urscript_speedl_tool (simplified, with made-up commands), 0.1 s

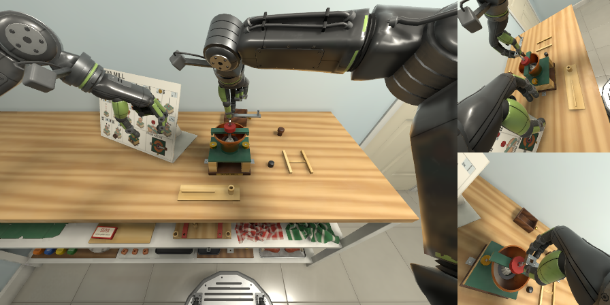R 4 265 432, 7 100 -1, 11 0 99, 17, tips 16 30 124, 24 61 125, 6 62 124, -10 43 56, -22 42 51. L -207 254 325, -1 100 -2, -91 -1 -42, 40, tips 15 -19 124, 24 -74 125, 7 -74 125, -10 -40 66, -21 -39 60. Base. Head 0 46. Camera 497, 0 72 70, 100 0 0

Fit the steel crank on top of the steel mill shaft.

right: speedl(in_tool([0.001, -0.004, 0.007, 0.05, -0.01, 0.00]), a=5)
right: rq_move(249)
right: set_thumb([0.000, 0.000, 0.000])
right: set_index([0.000, 0.000, 0.000])
right: set_middle([0.000, 0.000, 0.000])
right: set_ring([0.000, 0.000, 0.000])
right: set_little([0.000, 0.000, 0.000])
left: speedl(in_tool([0.000, 0.000, 0.000, 0.00, 0.00, 0.00]), a=5)
left: rq_move(148)
left: set_thumb([0.000, 0.000, 0.000])
left: set_index([0.000, 0.000, 0.000])
left: set_middle([0.000, 0.000, 0.000])
left: set_ring([0.000, 0.000, 0.000])
left: set_little([0.000, 0.000, 0.000])
set_base([0.000, 0.000, 0.00])
set_head([0.00, 0.00])
